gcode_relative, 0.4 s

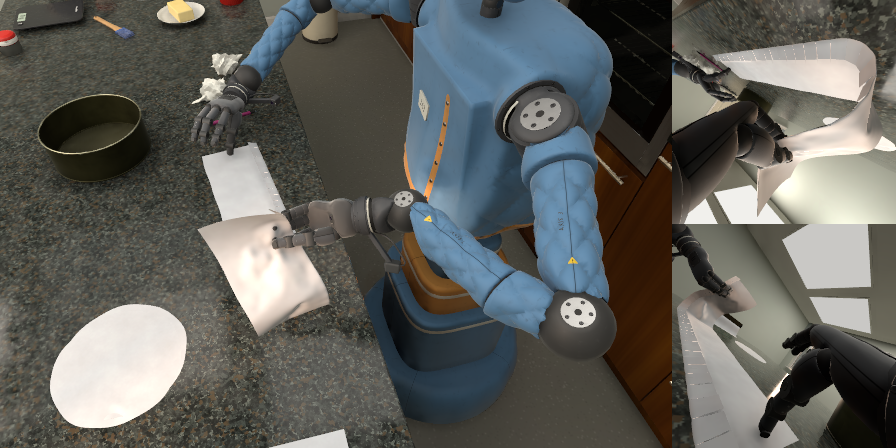R 589 -151 60, 39 67 -63, 31 55 78, 96, tips 16 -17 118, 29 106 123, 6 107 125, -18 107 121. L 512 246 145, 97 24 5, -23 84 49, 0, tips 14 -40 124, 24 -49 124, 6 -51 126, -13 -47 121. Camera 548 802 794, -16 -65 -74, -97 25 -1

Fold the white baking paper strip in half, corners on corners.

T1 G91 G1 X0.0 Y0.3 Z0.1
T2 G91 G1 X2.6 Y-69.3 Z-21.8 A14.3 B6.7 C-1.9 S0.0
T2 M100 (thumb) 1.0 -2.7 -1.0
T2 M100 (index) -0.9 0.8 -0.6
T2 M100 (middle) 0.0 1.0 -0.7
